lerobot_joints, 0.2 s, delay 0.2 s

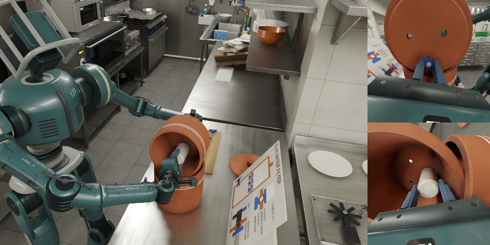R joints 71 -2 -92 48 -11 56 -27, 468 219 220, -32 94 -9, 27 0 -96, 49. L joints 3 50 3 79 -37 83 -107, 434 337 210, 29 -96 6, -92 -29 -27, 21. Torso joints 489. Base. Camera 923 -566 919, -42 75 -51, 86 51 4
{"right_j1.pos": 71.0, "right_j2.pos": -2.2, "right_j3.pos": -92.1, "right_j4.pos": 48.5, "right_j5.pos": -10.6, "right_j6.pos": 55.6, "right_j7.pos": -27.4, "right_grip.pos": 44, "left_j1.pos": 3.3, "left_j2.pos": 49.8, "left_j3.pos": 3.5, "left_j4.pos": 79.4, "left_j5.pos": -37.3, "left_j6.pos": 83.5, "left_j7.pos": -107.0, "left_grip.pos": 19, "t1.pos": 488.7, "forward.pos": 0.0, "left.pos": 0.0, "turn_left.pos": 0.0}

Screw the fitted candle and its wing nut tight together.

{"right_j1.pos": 71.0, "right_j2.pos": -2.2, "right_j3.pos": -92.1, "right_j4.pos": 48.4, "right_j5.pos": -10.6, "right_j6.pos": 55.7, "right_j7.pos": -27.4, "right_grip.pos": 54, "left_j1.pos": 3.3, "left_j2.pos": 50.0, "left_j3.pos": 3.5, "left_j4.pos": 79.5, "left_j5.pos": -37.5, "left_j6.pos": 83.4, "left_j7.pos": -107.2, "left_grip.pos": 31, "t1.pos": 488.7, "forward.pos": -0.1, "left.pos": 0.0, "turn_left.pos": 0.0}
